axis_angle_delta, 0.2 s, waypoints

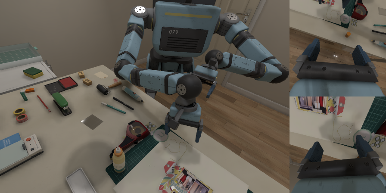R 765 -92 85, 23 6 -97, -36 -92 -14, 94. L 564 1 136, 65 -45 -61, -57 -82 0, 94. Camera 1094 -244 493, -79 2 -61, -2 100 6

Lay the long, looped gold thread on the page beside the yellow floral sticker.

right position: -2.0 -0.5 2.1; rotation: 0.31 -0.95 0.00 8.4
